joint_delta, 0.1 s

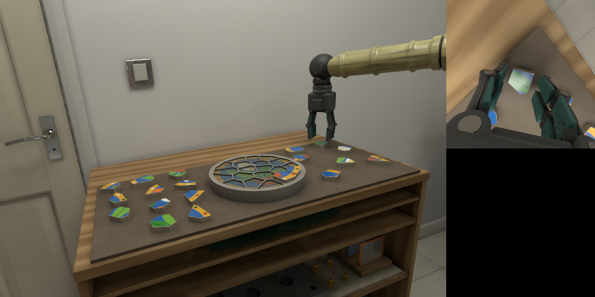R joints 93 9 80 44 99 85 -97, 1002 -19 55, 0 0 -100, -74 -67 0, 52. Torso joints 633. Base. Camera 69 472 343, 94 -14 -30, -17 -98 -7

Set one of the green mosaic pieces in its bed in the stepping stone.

R500498500496500500499500 B500500500
